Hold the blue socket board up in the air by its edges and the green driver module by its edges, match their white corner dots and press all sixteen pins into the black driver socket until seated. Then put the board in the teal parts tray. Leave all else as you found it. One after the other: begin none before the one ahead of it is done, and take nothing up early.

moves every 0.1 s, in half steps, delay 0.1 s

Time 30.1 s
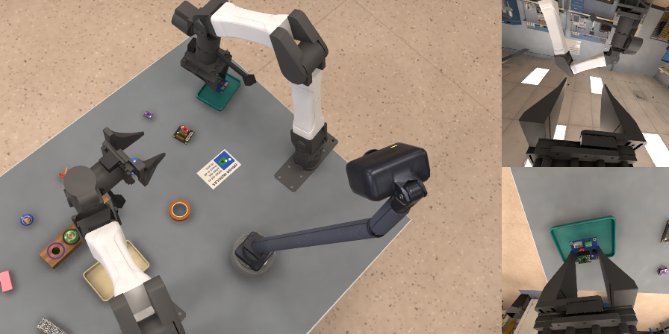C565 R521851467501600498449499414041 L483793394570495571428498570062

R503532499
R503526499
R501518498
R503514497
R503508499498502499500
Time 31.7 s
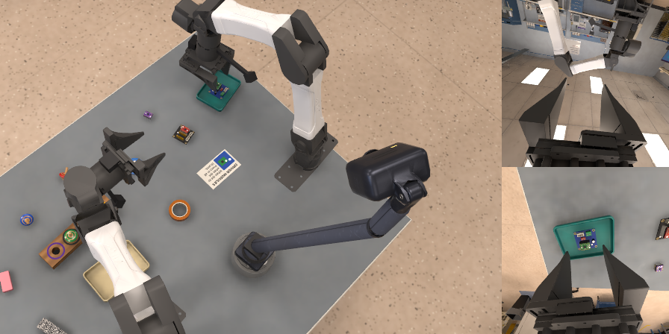C565 R521844466502600497449498414058 L483793394570495571428498570062

R503446497
R503466497
hold
hold
hold
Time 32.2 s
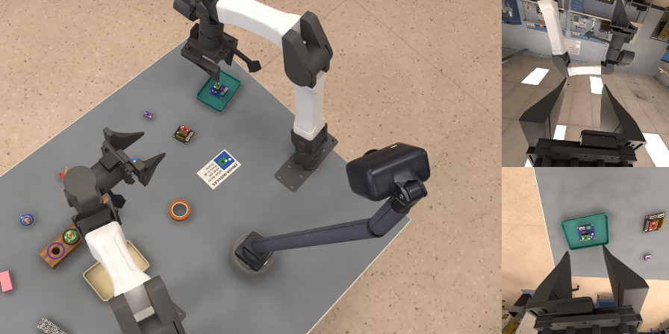C565 R522834466503600497449499414058 L483793394570495571428498570062

hold
hold
hold
hold
hold
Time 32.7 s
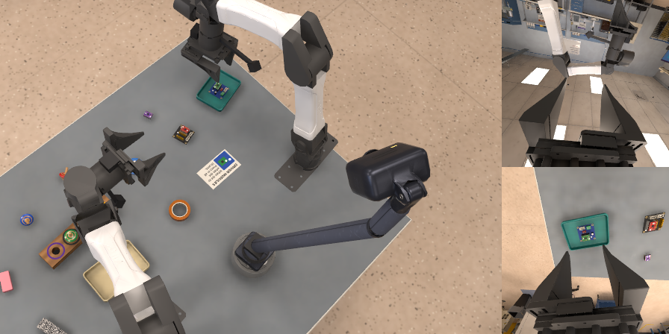C565 R522834466503600497449499414058 L483793394570495571428498570062

hold
hold
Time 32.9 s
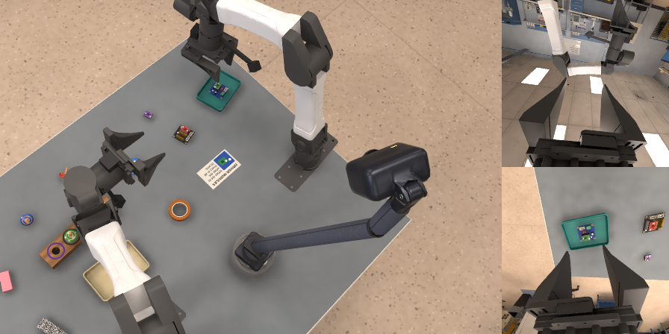C565 R522834466503600497449499414058 L483793394570495571428498570062

hold
hold
hold
hold
hold
hold
hold
hold
hold
hold
hold
hold
hold
hold
hold
hold
hold
hold
hold
hold
hold
hold
hold
hold
hold
hold
hold
hold
hold
hold
hold
hold
hold
hold
hold
hold
hold
hold
hold
hold
hold
hold
hold
hold
hold
hold
hold
hold
R499494502
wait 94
done
